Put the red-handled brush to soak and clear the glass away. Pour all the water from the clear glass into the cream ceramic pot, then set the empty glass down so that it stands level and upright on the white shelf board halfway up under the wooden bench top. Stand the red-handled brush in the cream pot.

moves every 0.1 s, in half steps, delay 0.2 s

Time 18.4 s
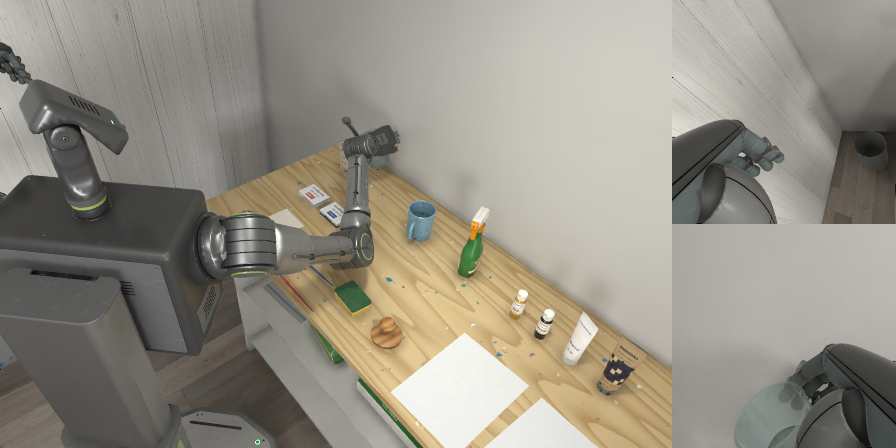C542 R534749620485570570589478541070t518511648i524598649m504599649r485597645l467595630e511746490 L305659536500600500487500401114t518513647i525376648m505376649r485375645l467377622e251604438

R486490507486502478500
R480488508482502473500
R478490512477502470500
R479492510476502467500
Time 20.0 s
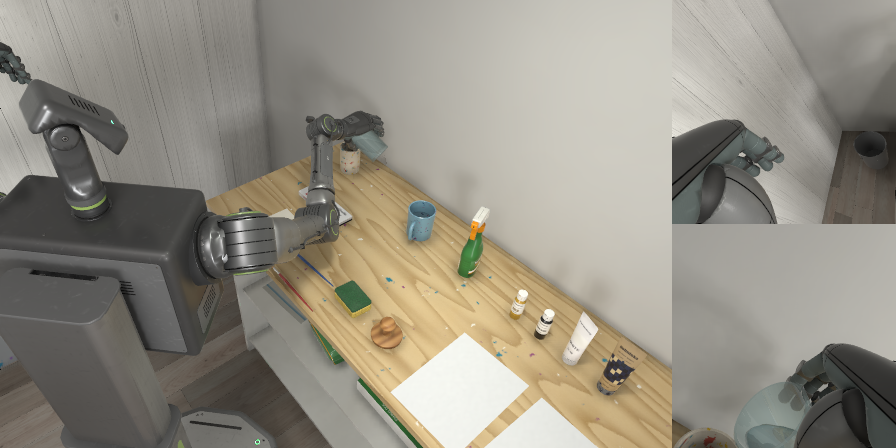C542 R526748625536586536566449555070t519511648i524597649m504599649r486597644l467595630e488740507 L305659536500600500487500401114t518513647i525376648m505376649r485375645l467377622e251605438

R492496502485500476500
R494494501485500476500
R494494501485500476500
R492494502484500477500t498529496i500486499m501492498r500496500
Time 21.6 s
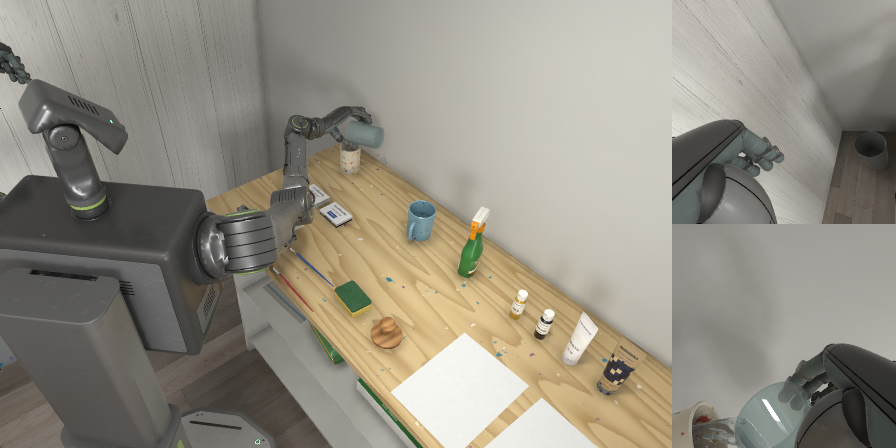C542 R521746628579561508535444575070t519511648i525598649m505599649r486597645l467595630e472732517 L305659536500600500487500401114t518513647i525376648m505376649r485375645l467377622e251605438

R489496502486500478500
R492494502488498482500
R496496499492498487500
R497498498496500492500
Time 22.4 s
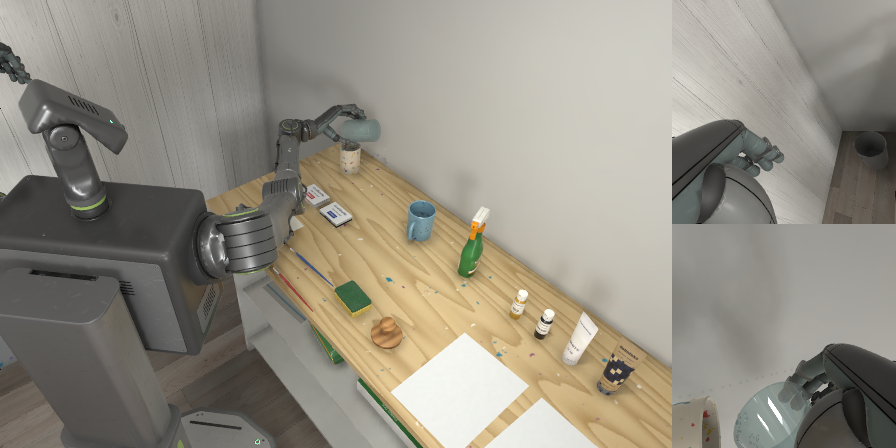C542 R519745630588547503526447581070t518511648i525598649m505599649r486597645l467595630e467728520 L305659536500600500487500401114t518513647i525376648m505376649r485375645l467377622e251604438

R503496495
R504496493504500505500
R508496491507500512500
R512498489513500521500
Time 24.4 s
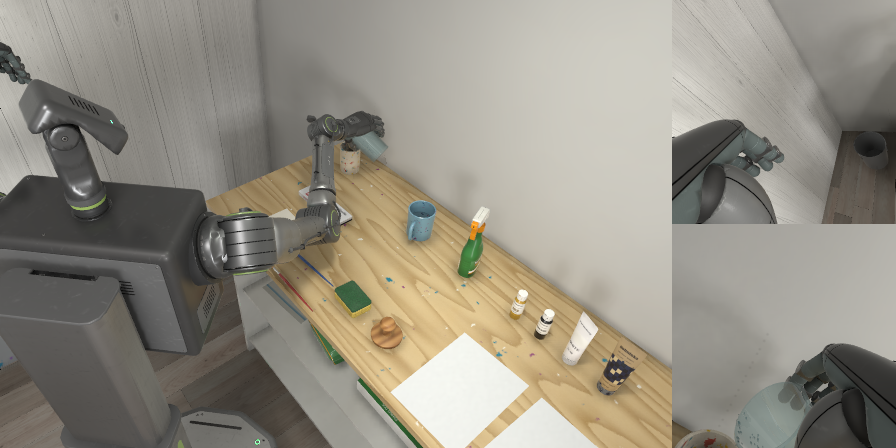C542 R527749624526587543572454551070t517511648i525597649m505599649r486597645l467595630e492741505 L305659536500600500487500401114t518513647i525376648m505376649r485375645l467377622e251605439

R520498485520500531500
R514496490514500519500
R507498493
hold
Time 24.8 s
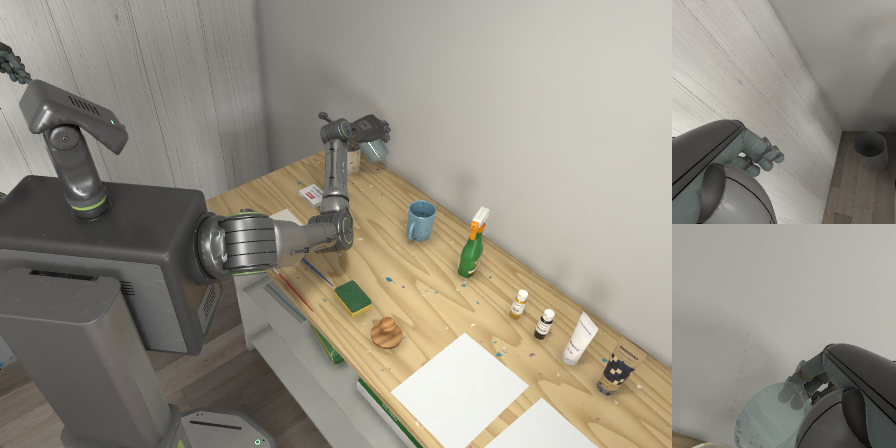C542 R529749623509584553580462546070t517511648i525597649m505599649r486597645l467595630e500743500 L305659536500600500487500401114t518513647i525376648m505376649r485375645l467377622e251605439

hold
R499496497500500500500
Rt501529496r499495499
R503496495502500504500
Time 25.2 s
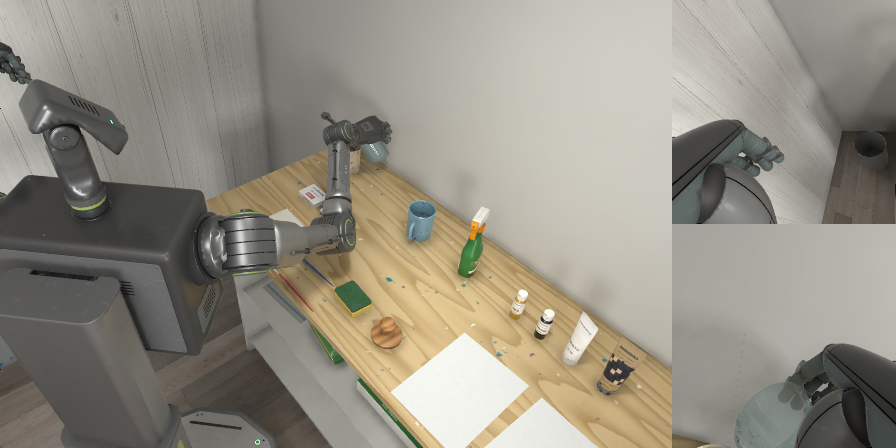C542 R529749623508584554581463545070t517511648i525597649m505599649r486597645l467595630e500743500 L305659536500600500487500401114t518513647i525376648m505376649r485375645l467377622e251604438

R507496493505500511500
R515498488511500519500
R524500482516500530500
R533504476520500538500
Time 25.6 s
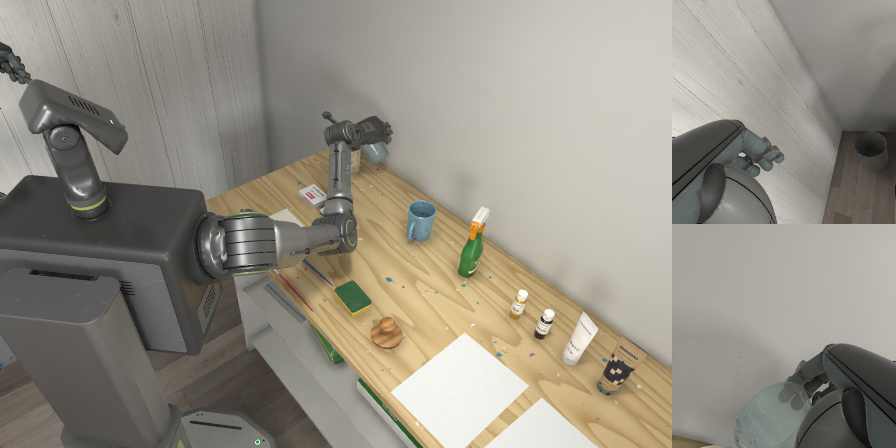C542 R530748622504583556583466545070t518511648i525598649m505599649r485597644l467595630e502743499 L305659536500600500487500401114t518513647i525376648m505376649r485375645l467377622e251604438

R539504471521498541500
R541502457517492540500
R543500440510484536500
R539494420505474532500
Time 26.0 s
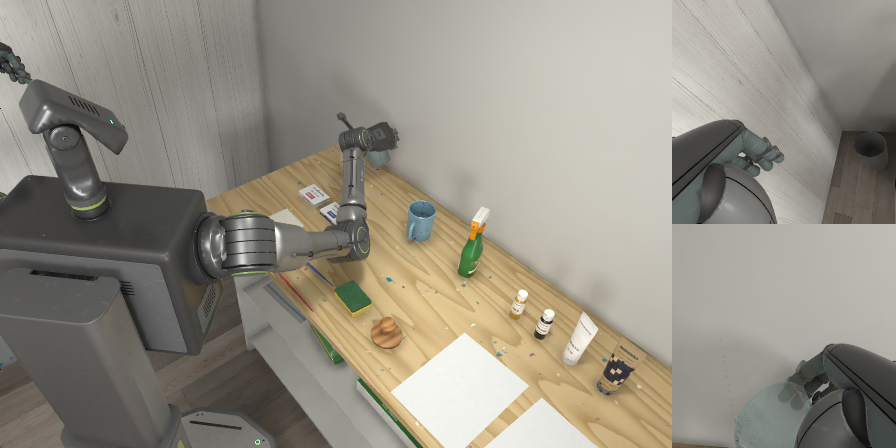C542 R535749619486575565588480543070t518511648i525598649m505599649r485597644l467595630e512744491 L305659536500600500487500401114t518513647i525376648m505376649r485375645l467377622e251605439

R530490405503468528500
R514488389503462528500
R495488379502460526500
R476488373504458522500
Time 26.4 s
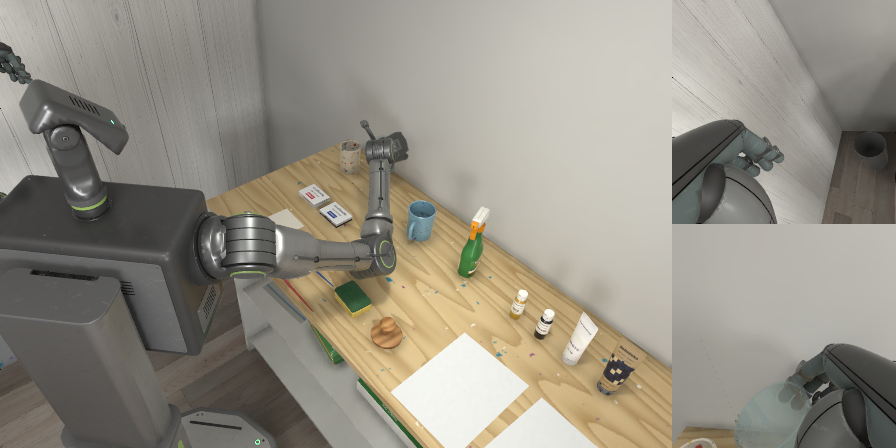C542 R539749605463569562583494556070t517511648i525598649m505599649r485597644l467595630e528743475 L305659536500600500487500401114t518513647i525376648m505376649r485375645l467377622e251605439

R460490372504460519500
R447494375506462516500
R437496378506462513500
R430498381507464512500
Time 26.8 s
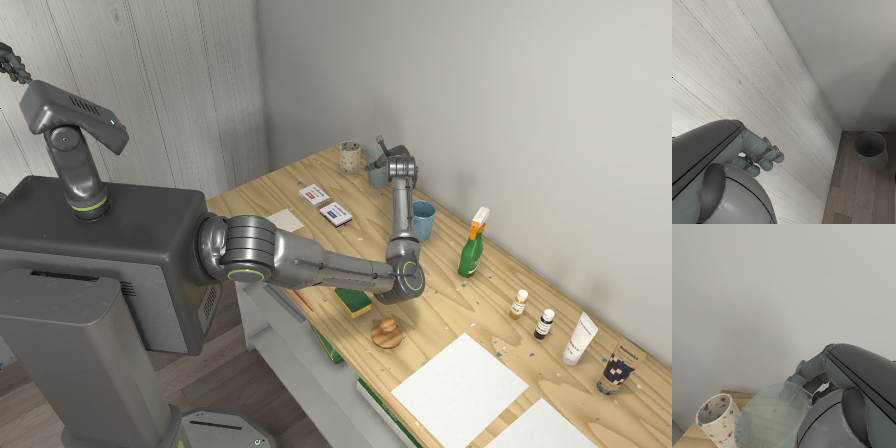C542 R533747584443562554569501572070t517511648i525598649m505599649r485597644l467595630e541742454 L305659536500600500487500401114t518513647i525376648m505376649r485375645l467377622e251604439

R425498385508466510500
R422500387508468510500
R419502388509470508500
R416504388509472508500
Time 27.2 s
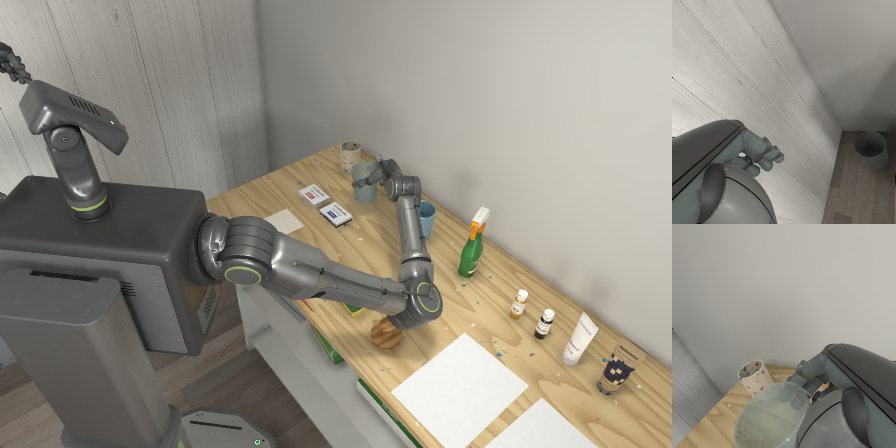C542 R521747565430556544554501584070t517511648i525598649m505599649r485597644l467595630e547740435 L305659536500600500487500401114t518513647i525376648m505376649r485375645l467377622e252604439

R415504390510474507500
R414506392510476507500
R414508392511478509500
R415510390511480509500
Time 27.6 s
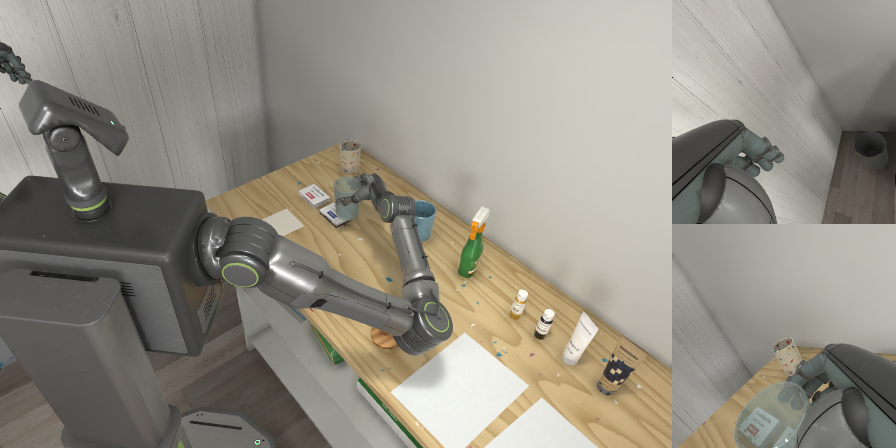C542 R507748546422551536541498591070t517511648i525598649m505599649r485597644l467595630e549738419 L305659536500600500487500401114t518513647i525376648m505376649r485375645l467377622e252604439

R415510390511482509500
R416512388509484508500
R417514387508486510500
R420516386508488510500
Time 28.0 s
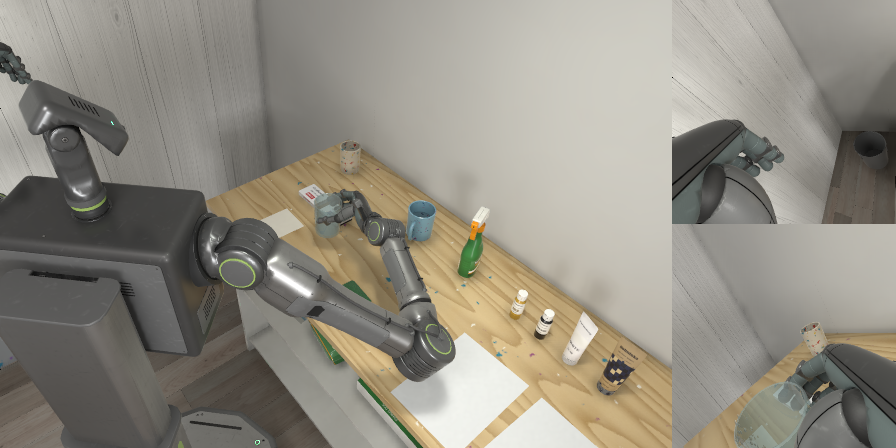C542 R493750528416545531532495594070t517511648i525598649m505599649r485597644l467595630e547739404 L305659536500600500487500401114t518513647i525376648m505376649r485375645l467377622e252604439

R423520386508490510500
R424522384508494510500
R427526383506496509500
R429530383506500509500
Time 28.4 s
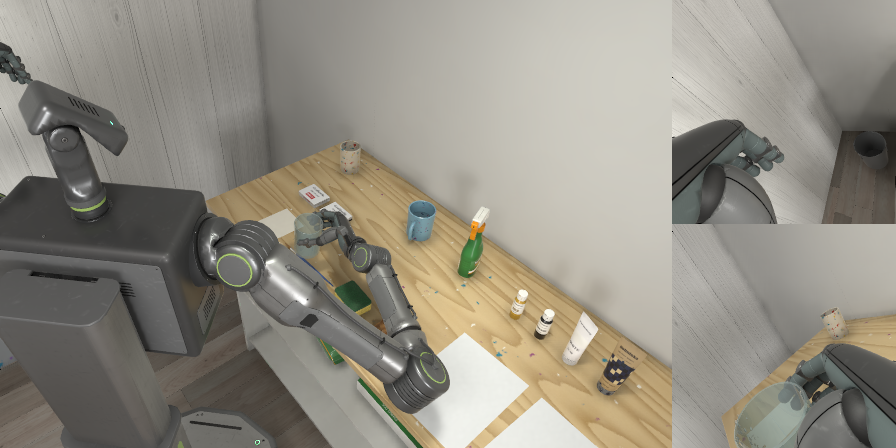C542 R480753509412538529528492596070t517511648i525598649m505599649r485597644l467595630e540742386 L305659536500600500487500401114t518513647i525376648m505376649r485375645l467377622e252604439

R431534384504502508500
R433538385503506507500
R434542383502508504500
R435550384499514502500
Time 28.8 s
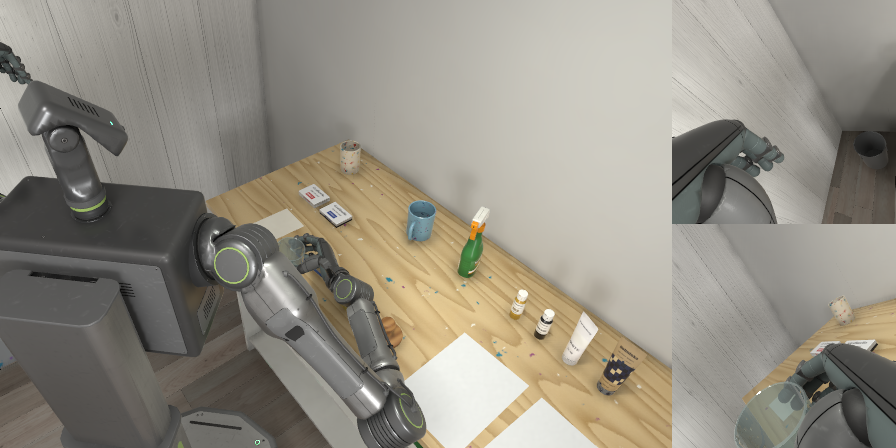C542 R468759490411533531530491595070t517511648i525598649m505599649r485597644l467595630e524746365 L305659536500600500487500401114t518513647i525376648m505376649r485375645l467377622e252604439

R437556386498518499500
R441564391495524497500
R449576401492528494500
R460588413487534494500
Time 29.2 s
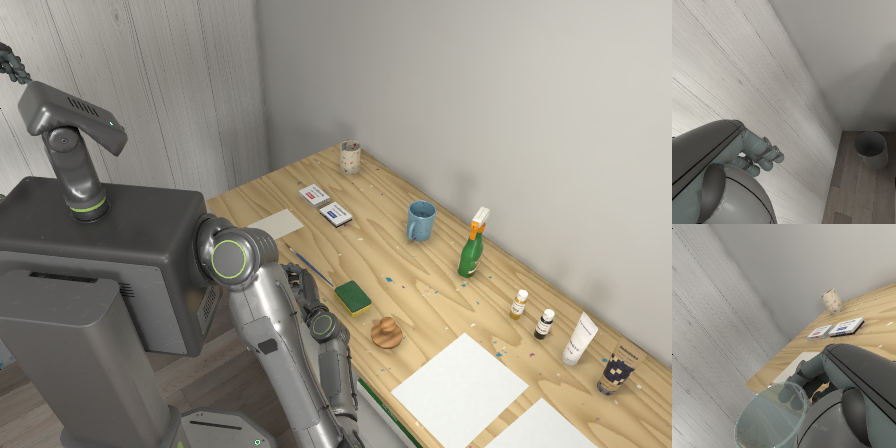C542 R458768472415533540540492591070t517511648i525598649m505599649r485597644l467595630e493747343 L305659536500600500487500401114t518513647i525376648m505376649r485375645l467377622e252603439

R477600429483538493500
R498610446480540494500
R518618462477540494500
R536622476478540497500
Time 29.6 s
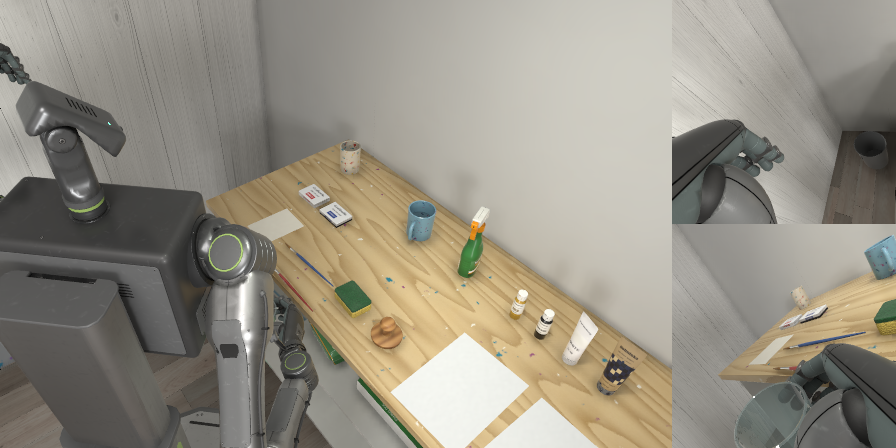C542 R454784460426540554558497581070t517511648i525598649m505599649r485597644l467595630e456743332 L304659535500600500487500401114t518513647i525376648m505376649r485375645l467377622e252603439

R549620487479540498500
R560618497481540499500
R567614504484540499500
R573608510487540498500
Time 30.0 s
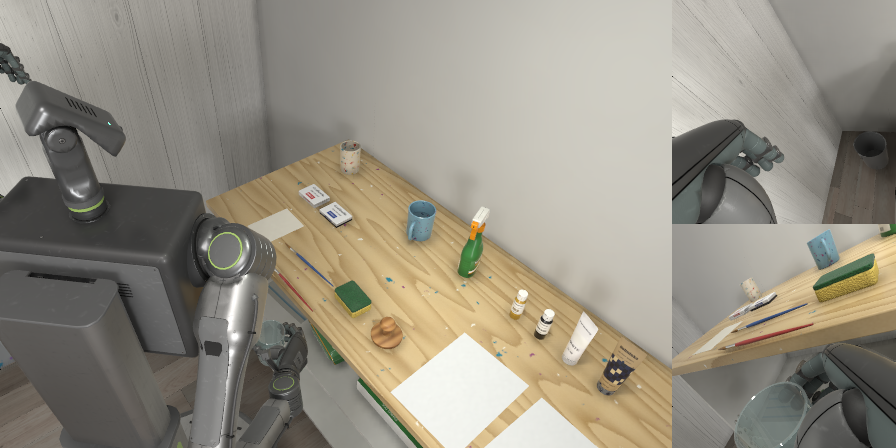C542 R461804458440547565575505565070t517511648i525598649m505599649r485597644l467595630e445745334 L304659535500600500487500401114t518513647i525376648m505376649r485375645l467377622e252603439

R578604516489540498500
R583600520491540496500
R587596525493542496500
R590594531496544495500
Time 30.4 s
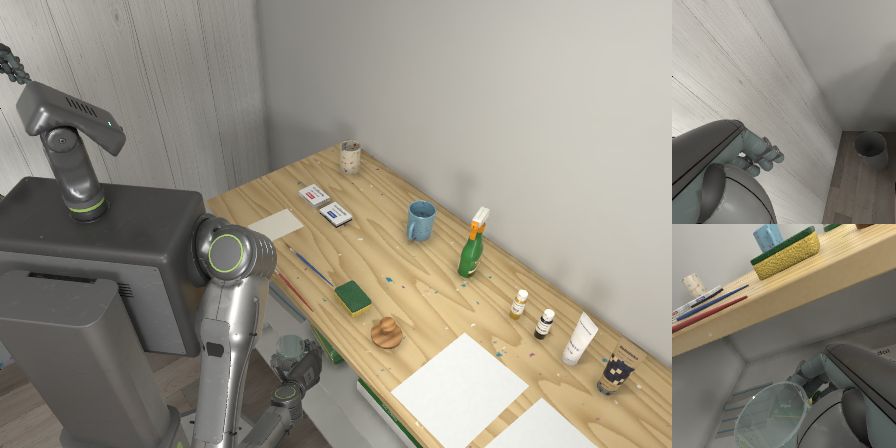C542 R474822461456552573588508546070t517511648i525598649m505599649r485597644l467595630e446753341 L304659535500600500487500401114t518513647i525376648m505376649r485375645l467377622e252604439

R589592536500546493500
R585590538500548493500t502528496r501495500
R580588542500548493500
R572584543502550494500
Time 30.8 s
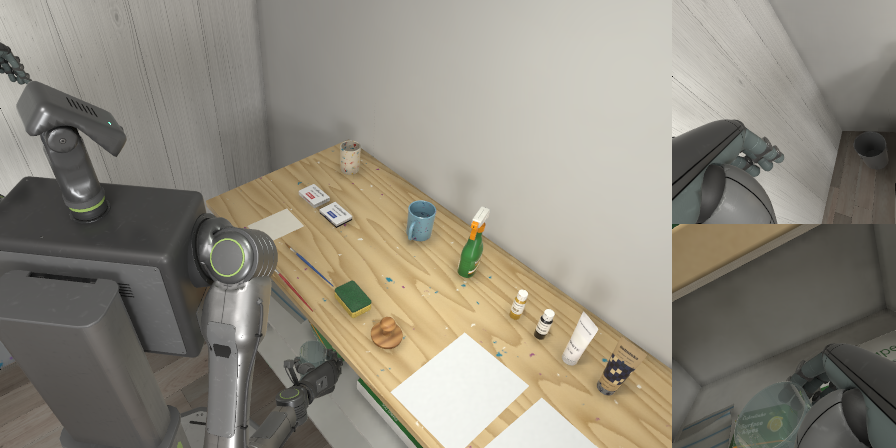C542 R490837467478554581597506523070t518511648i525598649m505599649r485597644l467595630e450763352 L304659535500600500487500401114t518513647i525376648m505376649r485375645l467377622e252604439

R564580545502550494500
R554574546502550494500
R545570547501550496500
R535564548499550497500
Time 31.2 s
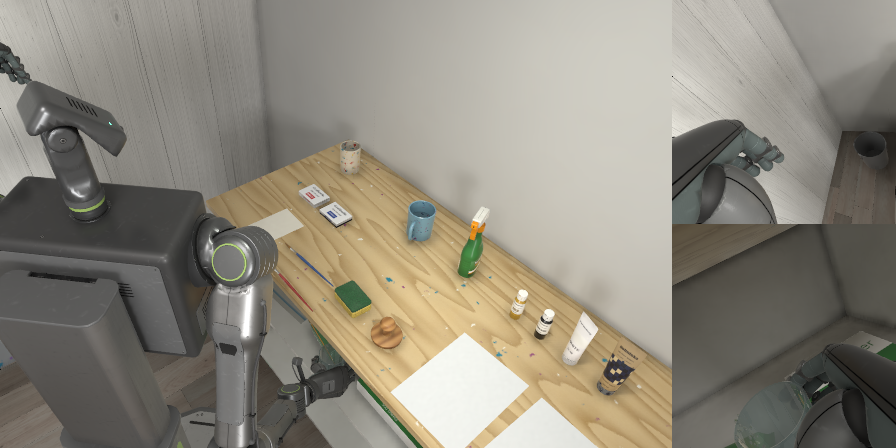C542 R502851474502553585600503495070t518511648i525598649m505599649r485597644l467595630e451773368 L304659536500600500487500401114t518513647i525376648m505376649r485375645l467377622e252604439

R526558544499550497500
R517550540499546497500
R508540534498542499500
R504530529498534499500
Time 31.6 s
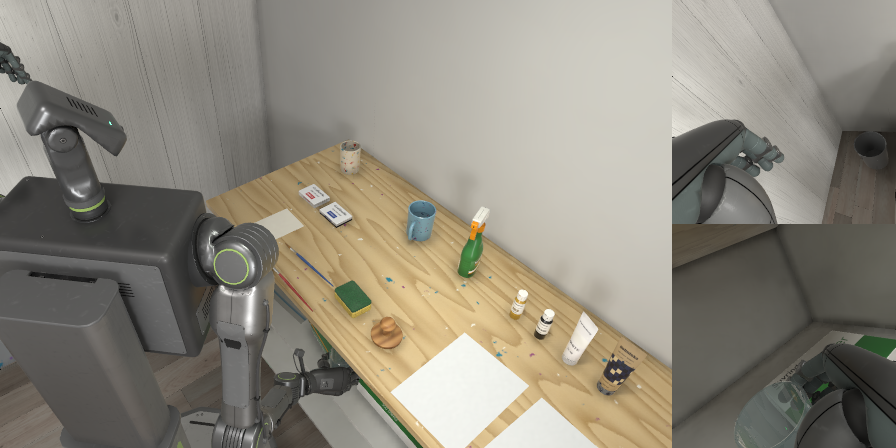C542 R508862481527552581595501468070t518511648i525598649m505599649r485597644l467595630e451781386 L304659536500600500487500401114t518513647i525376648m505376649r485375645l467377622e252604439

R502522523498528499500
R502514516498520499500
R502508508t500528496
hold
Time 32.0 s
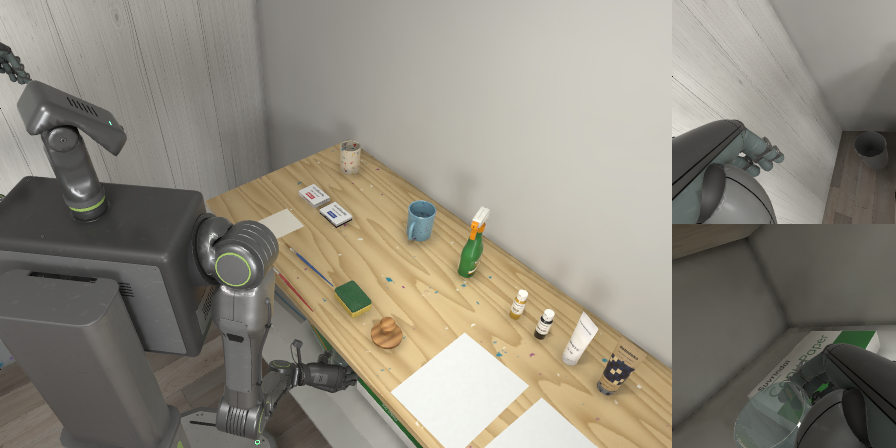C542 R509866485541553575588500452070t518511648i525598649m505599649r485597644l467595630e450784398 L304659536500600500487500401114t518513647i525376648m505376649r485375645l467377622e252604439

hold
hold
hold
hold
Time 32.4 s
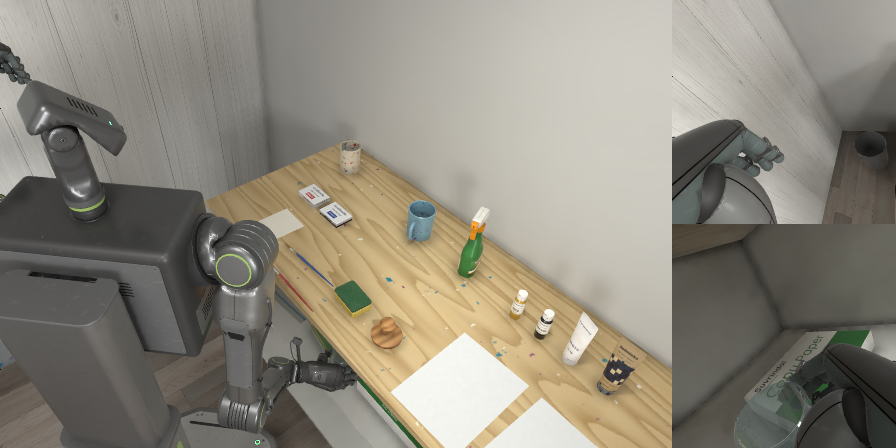C542 R510867486542553574587500450070t518511648i525598649m505599649r485597644l467595630e450784400 L304659536500600500487500401114t518513647i525376648m505376649r485375645l467377622e252604439

hold
R503498499
hold
hold
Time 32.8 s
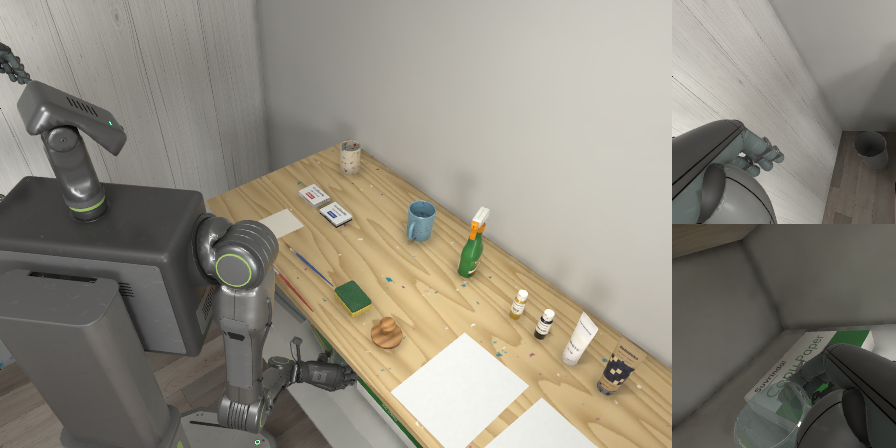C542 R510867486542553574587500450070t518511648i525598649m505599649r485597644l467595630e450784400 L304659536500600500487500401114t518513647i525376648m505376649r485375645l467377622e252604439

hold
R500514500
R500530500503500499500
R499550502504500498500
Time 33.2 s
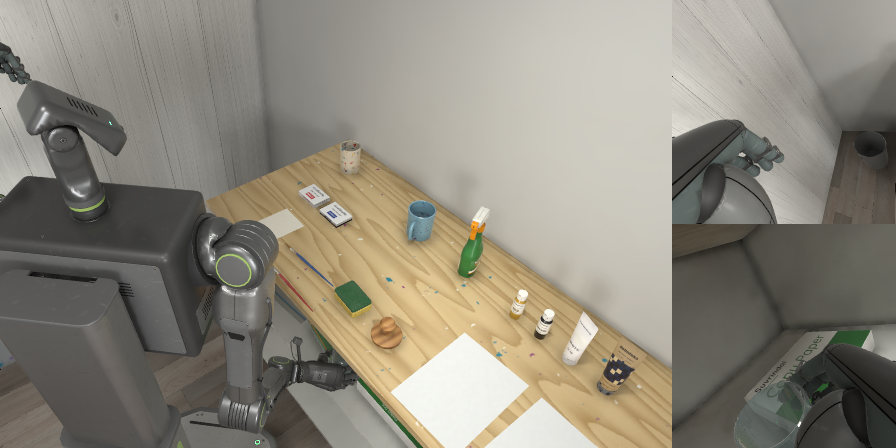C542 R510867486542553574587500450070t518511648i525598649m505599649r485597644l467595630e450785401 L304659536500600500487500401114t518513647i525376648m505376649r485375645l467377622e252604439

R499562502504500498500
R499562502504500498500
R500554500
R500542500
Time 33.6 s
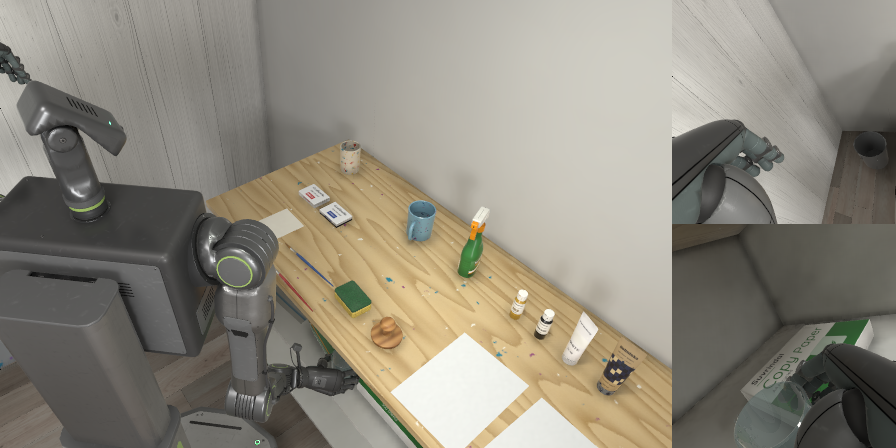C542 R509877486543550575587500450070t518511648i525598649m505599649r485597644l467595630e454786411 L304659536500600500487500401114t518513647i525376648m505376649r485375645l467377622e252604439

R500532500
hold
R501510498
hold
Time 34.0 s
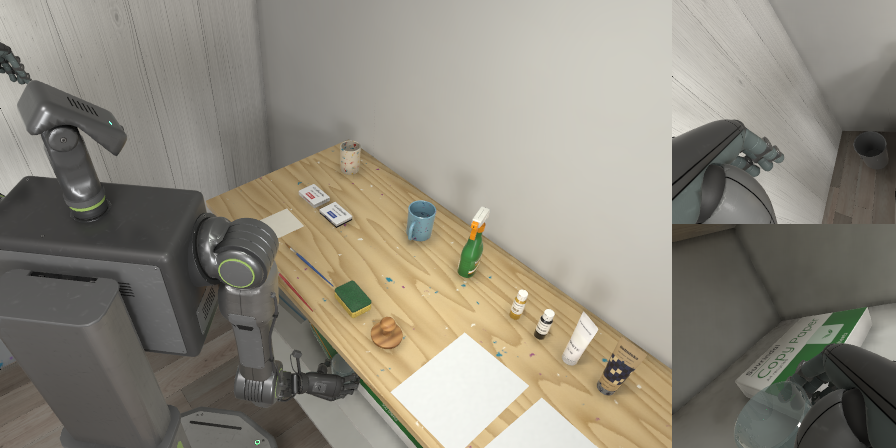C542 R510882487543549575587500450070t518511648i525598649m505599649r485597644l467595630e456787420 L304659536500600500487500401114t518513647i525376648m505376649r485375645l467377622e252604439

Rt499528496m500491499
hold
hold
Rt499516499i500492500m500495500r500498500
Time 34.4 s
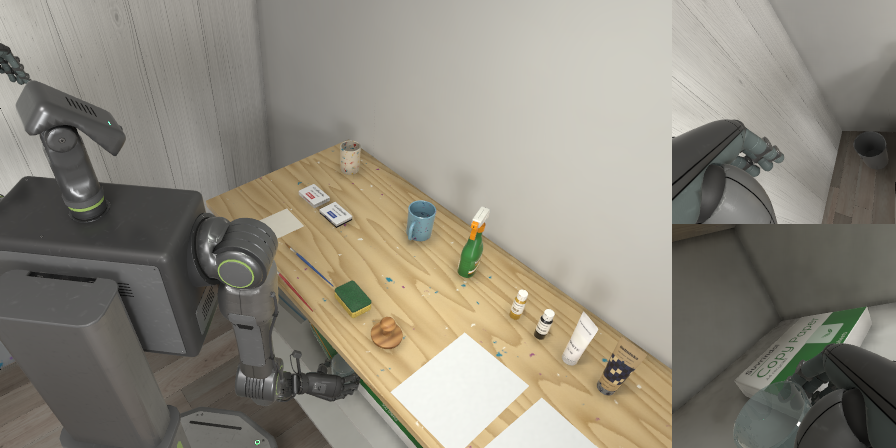C542 R510882487544550575587499450070t519511648i525598649m505599649r486597644l467595630e456787421 L304659536500600500487500401114t518513647i525376648m505376649r485375645l467377622e252603439

Rt500502500i500499500m500499500r500499500
Rt500499500i500501500m500501500r500501500l500501500
hold
Rt499500500i500501500m500501500r500502500l500502500
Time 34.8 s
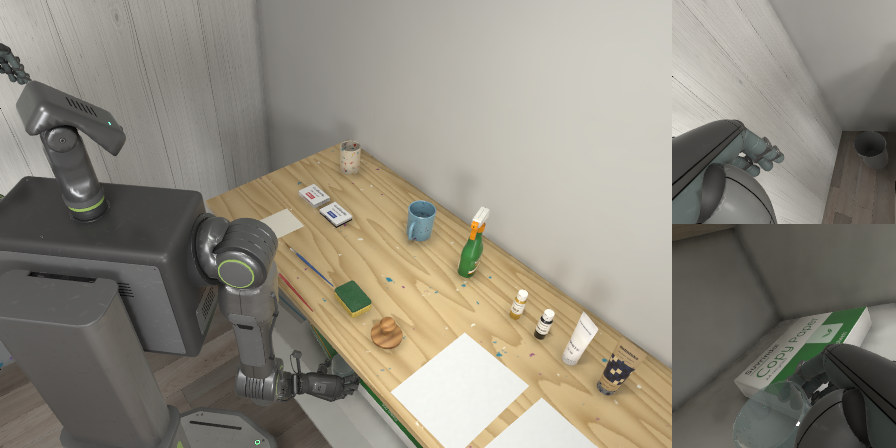C542 R510883487543550575587499450073t520509648i526599649m505600649r486598645l467595630e457787421 L304659536500600500487500401114t518513647i525376648m505376649r485375645l467377622e252603439

Rt499500500i500501500m500501500l500502500
Rt499496500i500505500m500504500r500505500l500504500
Rt499493500i500508500m500508500r500509500l500510499
Rt499492500i499510500m500509500r500511500l500513498
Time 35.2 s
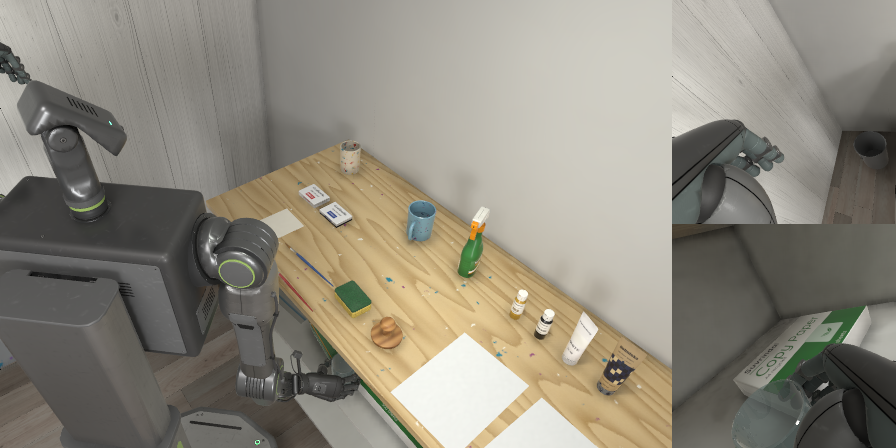C542 R510883487543550575587500450076t519507648i526601649m505602649r486600645l467599630e457787421 L304659536500600500487500401114t518513647i525376648m505376649r485375645l467377622e252604439

Rt499495500
Rt500499500i500503500l500505498
hold
R499498497r499503500
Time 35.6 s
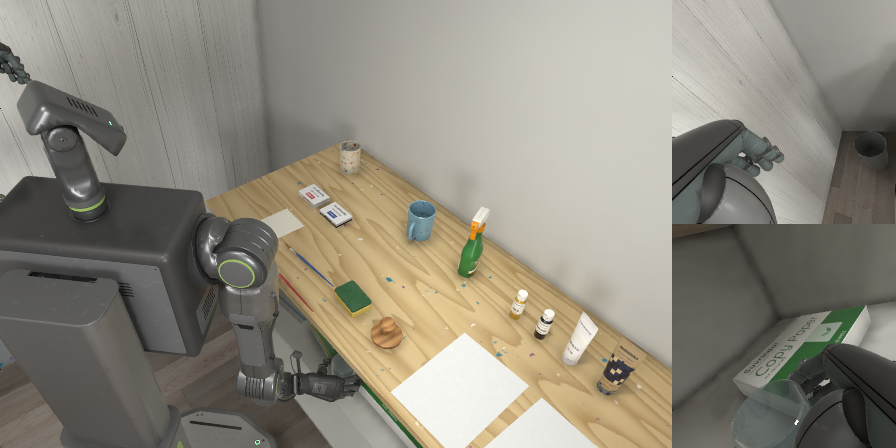C542 R509883486543550575587500450093t518500648i525611649m505611649r486609645l467611628e456787420 L304659536500600500487500401114t518513647i525376648m505376649r485375645l467377622e252604439

R497498491
R491496482t500497500i500503500m500503500r500507500l499507497
R484494470t500493500i500507500m500507500r500508500l500507497
R477488458t500492500i500507500m500508500r500507500l500507497
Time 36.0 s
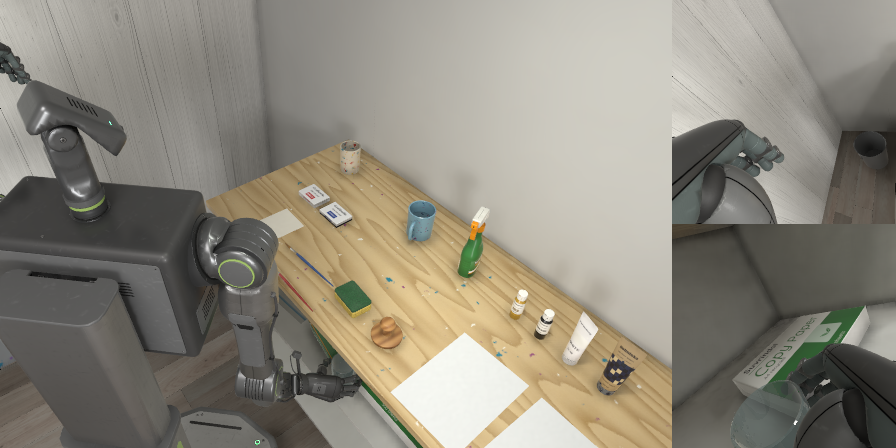C542 R509883485543550575587500450094t518500648i525611649m505612649r485613645l468610629e456787419 L304659536500600500487500401114t518513647i525376648m505376649r485375645l467377622e252604439

R472482448i500505500l499507497
R469478443l499507497
R469478443
R472480448
